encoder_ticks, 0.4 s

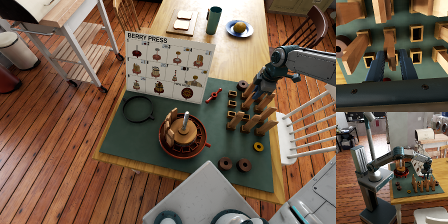R joints -2 54 47 87 -43 59 -68, 554 301 143, -1 0 -100, -78 -63 1, 24. Torso joints 521. Base. Head 52 61. Camera -36 202 764, 30 38 -87, 79 -61 0
2024,2661,2585,3038,1554,2720,1275,24,521,0,0,2048,2642,2740

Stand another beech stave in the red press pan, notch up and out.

2024,2659,2587,3036,1556,2723,1274,0,521,0,0,2048,2642,2740
